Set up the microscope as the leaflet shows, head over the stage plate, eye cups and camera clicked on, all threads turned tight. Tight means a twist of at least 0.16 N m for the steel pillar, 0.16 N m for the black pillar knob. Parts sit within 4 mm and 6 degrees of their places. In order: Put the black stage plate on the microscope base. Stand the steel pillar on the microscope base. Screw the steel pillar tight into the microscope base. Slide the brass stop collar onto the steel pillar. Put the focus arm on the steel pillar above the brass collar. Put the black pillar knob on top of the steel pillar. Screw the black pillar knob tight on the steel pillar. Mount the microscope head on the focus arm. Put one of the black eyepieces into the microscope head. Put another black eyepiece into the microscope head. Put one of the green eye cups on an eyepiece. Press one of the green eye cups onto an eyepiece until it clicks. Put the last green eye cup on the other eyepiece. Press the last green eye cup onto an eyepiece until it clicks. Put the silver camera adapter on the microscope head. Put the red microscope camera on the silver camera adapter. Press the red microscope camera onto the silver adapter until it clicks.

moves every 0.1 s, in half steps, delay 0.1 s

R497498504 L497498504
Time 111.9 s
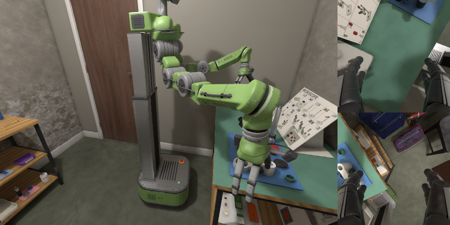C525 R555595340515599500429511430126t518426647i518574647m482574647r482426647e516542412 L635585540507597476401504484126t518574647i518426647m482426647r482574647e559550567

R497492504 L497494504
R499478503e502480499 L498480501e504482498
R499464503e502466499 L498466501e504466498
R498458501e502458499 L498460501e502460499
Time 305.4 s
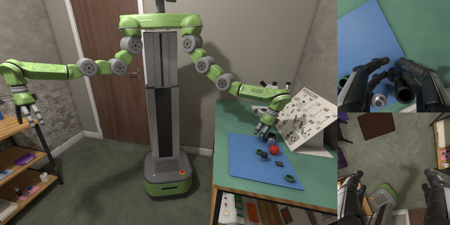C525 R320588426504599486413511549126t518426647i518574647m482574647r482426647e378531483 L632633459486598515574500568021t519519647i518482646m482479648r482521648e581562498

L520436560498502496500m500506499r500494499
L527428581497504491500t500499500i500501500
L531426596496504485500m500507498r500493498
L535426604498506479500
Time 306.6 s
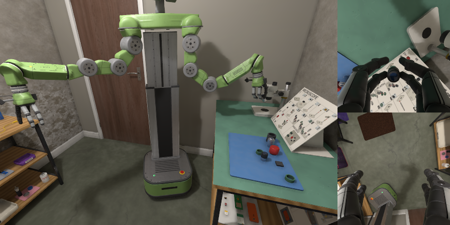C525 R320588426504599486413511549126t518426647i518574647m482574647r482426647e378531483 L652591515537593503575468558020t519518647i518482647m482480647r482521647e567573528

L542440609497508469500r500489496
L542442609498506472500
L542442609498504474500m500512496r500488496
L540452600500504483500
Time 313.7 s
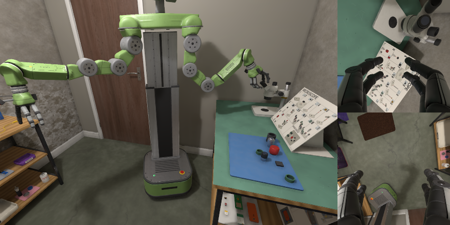C525 R320588426504599486413510549126t518426647i518574647m482574647r482426647e378531483 L659577527561579494578441522046t519531647i518469647m482469647r482531647e563576537

L473524377536562498500
L470528378538568497500
L467530378539572496500
L466530380539574496500
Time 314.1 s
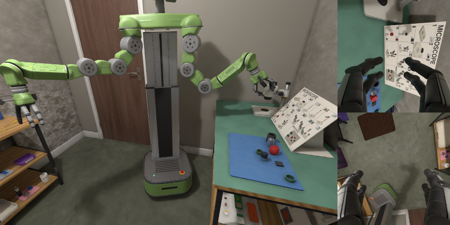C525 R320588426504599486413511549126t518426647i518574647m482574647r482426647e378531483 L653582500558581489575441470046t519531647i518469647m482469647r482531647e559577530

L462532382539576493500
L458532384538578490500
L454536386538578490500
L452538387537574489500
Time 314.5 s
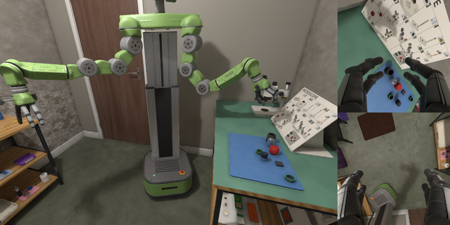C525 R320588426504599486413511549126t518426647i518574647m482574647r482426647e378531483 L644589475555582482542454421046t519531647i518469647m482469647r482531647e555577524

L449538387533572487500
L448540389531570487500
L445542392529566486500
L442546394526560486500
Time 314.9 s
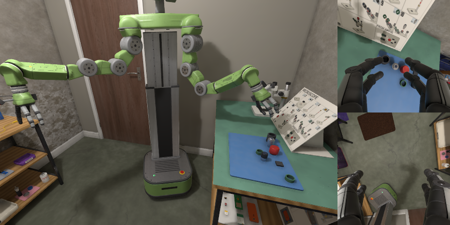C525 R320588426504599486413511549126t518426647i518574647m482574647r482426647e378531483 L633597451552582476493476403046t519531647i518469647m482469647r482531647e553577518

L440548396522554489500
L441552399520546489500
L443556403514538490500
L450558414509528494500
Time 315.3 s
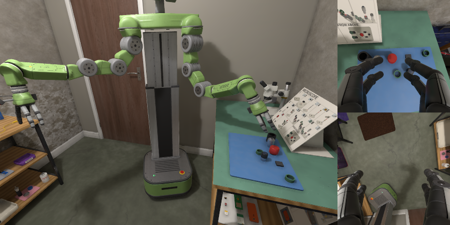C525 R320588426504599486413511549126t518426647i518574647m482574647r482426647e378531483 L620607429549582472457495410046t519531647i518469647m482469647r482531647e551577511

L461556427505518496500
L476550447501510498500
L490544469
L499526487497502501500
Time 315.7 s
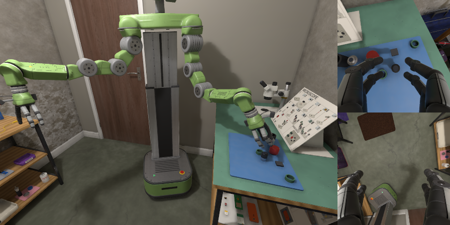C525 R320588426504599486413511549126t518426647i518574647m482574647r482426647e378531483 L612618415548582470446501416046t519531647i518469647m482469647r482531647e549576504

hold
hold
hold
hold
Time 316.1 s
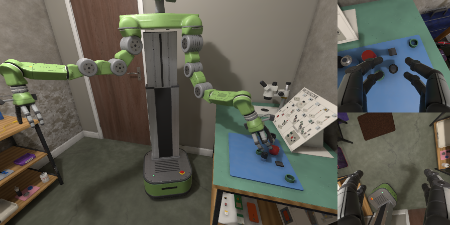C525 R320588426504599486413511549126t518426647i518574647m482574647r482426647e378531483 L612621414548582469446500416046t519531647i518469647m482469647r482531647e549576503

hold
L503500502
hold
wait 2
L506518502500498500500
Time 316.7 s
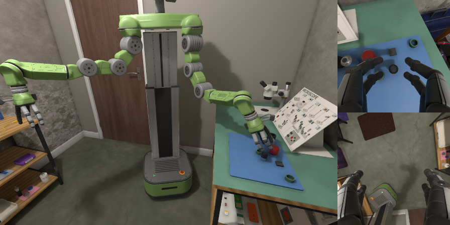C525 R320588426504599486413511549126t518426647i518574647m482574647r482426647e378531483 L613621414548582469446500416046t519531647i518469647m482469647r482531647e550576503

L511538498
L512548496
L513542495
L509536497
